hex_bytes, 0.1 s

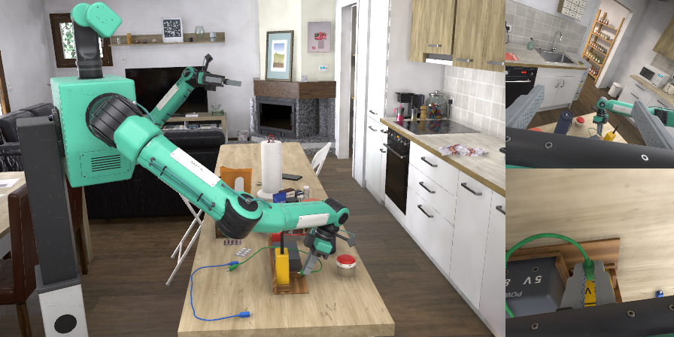R 149 709 1325, -40 91 -3, 9 1 -100, 12. L -102 161 1877, 77 7 -63, -61 -19 -77, 110. Base. Camera 767, -1 27 96, 100 3 0

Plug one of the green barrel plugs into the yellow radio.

80680283F8147FB81FFFC801805802800800800000800800800
